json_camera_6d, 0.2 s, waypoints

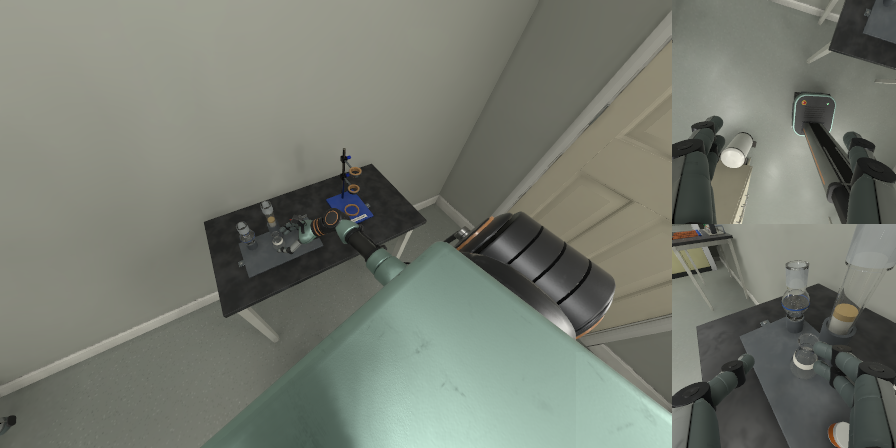R -194 59 826, -85 29 44, 4 -80 60, 65, tips 0 -42 146, 12 40 147, -12 40 147. L -418 251 205, 0 60 80, 78 -50 38, 126, tips 0 75 145, 12 -74 147, -12 -74 147. Base. Camera 799, 0 -60 -80
{"right": {"position": [-0.194, 0.059, 0.826], "rotation": [-0.529, -0.524, -0.668, 0.036, -0.800, 0.599], "gripper": 0.065, "thumb": [0.000, -0.042, 0.146], "index": [0.012, 0.040, 0.147], "middle": [-0.012, 0.040, 0.147]}, "left": {"position": [-0.418, 0.251, 0.205], "rotation": [-0.630, -0.620, 0.469, 0.777, -0.503, 0.379], "gripper": 0.126, "thumb": [0.000, 0.075, 0.145], "index": [0.012, -0.074, 0.147], "middle": [-0.012, -0.074, 0.147]}, "base": [0.000, 0.000, 0.000]}

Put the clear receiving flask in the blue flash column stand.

{"right": {"position": [-0.193, 0.057, 0.828], "rotation": [-0.520, -0.594, -0.614, 0.202, -0.784, 0.588], "gripper": 0.065, "thumb": [0.000, -0.042, 0.145], "index": [0.012, 0.040, 0.147], "middle": [-0.012, 0.041, 0.147]}, "left": {"position": [-0.418, 0.251, 0.205], "rotation": [-0.630, -0.620, 0.468, 0.777, -0.503, 0.379], "gripper": 0.126, "thumb": [0.000, 0.075, 0.145], "index": [0.012, -0.074, 0.147], "middle": [-0.012, -0.074, 0.147]}, "base": [0.000, 0.000, 0.000]}
